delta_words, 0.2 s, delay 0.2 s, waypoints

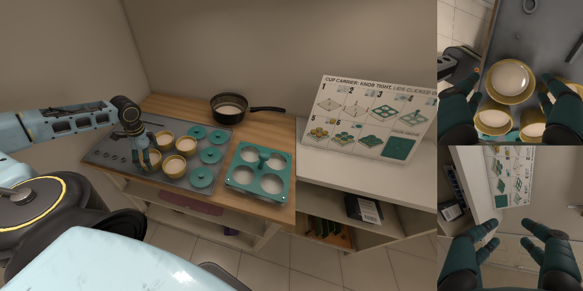R 539 380 84, 44 20 88, 9 -98 18, 36, tips 19 -26 131, 19 26 131, -19 26 131, -19 -26 131. L -274 523 403, 0 100 0, -6 0 100, 98, tips 19 58 131, 19 -57 132, -19 -57 131, -19 57 131. Base. Head 32 49. Camera 1010, 0 75 66, 100 0 0

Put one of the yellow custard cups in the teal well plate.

R right 0 tipnear 1 close 1t500500500i500500500m500500500r500500500 L down 13 tipaway 0 open 1t500500500i500500500m500500500r500501500 B500500500
